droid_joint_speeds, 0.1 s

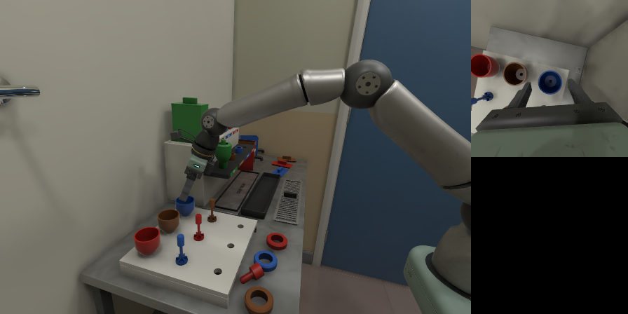R joints 4 44 4 69 7 46 -24, 757 2 125, 35 12 -93, 31 -95 0, 75. Torso joints 407. Base. Camera 438 548 437, 28 -91 -31, -95 -31 3

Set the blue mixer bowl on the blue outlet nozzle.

[0.01, 0.09, 0.00, -0.01, 0.00, -0.07, -0.02, 0.32, -0.001, 0.000, 0.000, 0.00]
